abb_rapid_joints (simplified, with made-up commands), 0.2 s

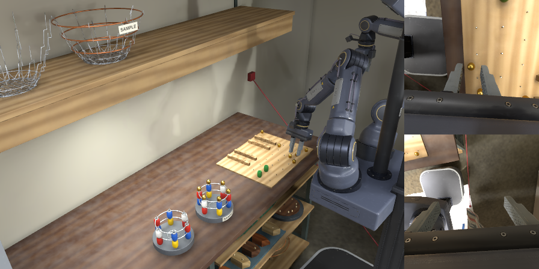R joints -17 -19 -22 103 -27 93 -6, 279 -378 377, 0 0 -100, 0 -100 0, 110. L joints -72 64 -43 108 18 43 114, 362 0 75, 0 24 -97, 100 -2 0, 30. Torso joints 564. Base. Camera -429 1287 993, 65 -59 -48, -69 -73 -4
T_ROB_R: MoveAbsJ [-17.2,-19.2,-22.3,102.5,-27.3,92.9,-6.1], v10, fine, tool0;
T_ROB_R: g_MoveTo 110.0;
T_ROB_L: MoveAbsJ [-72.1,63.8,-42.8,107.6,18.2,43.0,114.3], v10, fine, tool0;
T_ROB_L: g_MoveTo 30.0;
Set_torso [564.2];
Set_base [0.0,0.0,0.0];

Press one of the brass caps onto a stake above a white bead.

T_ROB_L: MoveAbsJ [-71.7,65.2,-41.8,106.7,18.9,42.3,114.6], v60, fine, tool0;
